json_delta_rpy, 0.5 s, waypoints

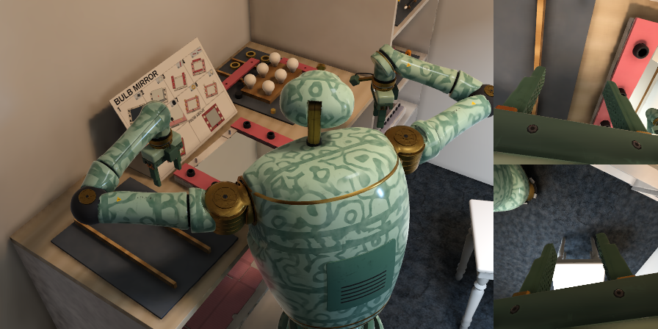R 398 -357 918, -1 1 -100, 93 -36 -1, 50. L 424 315 929, 1 -1 -100, 49 -87 1, 72. Base. Camera -759 487 2029, 69 -24 -68, -37 -93 -5

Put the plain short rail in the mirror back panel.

{"right": {"position": {"x": 0.2, "y": -0.6, "z": -0.3}}, "left": {"position": {"x": 0.1, "y": -0.5, "z": 0.1}}, "base": {"forward": 10.8, "left": -47.8, "turn_left": 7.8}}
